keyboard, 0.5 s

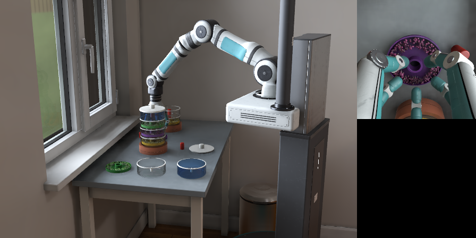R -122 661 2240, 0 100 0, -18 0 98, 49, tips 0 -33 146, 31 -10 146, 20 26 146, -19 26 146, -31 -10 146. Base. Camera 713, 0 26 96, 100 1 0

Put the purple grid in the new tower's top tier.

> d1 f24 s5 x20 thumb 0 10 0 index -10 3 0 middle -6 -8 0 ring 6 -7 0 little 9 3 0
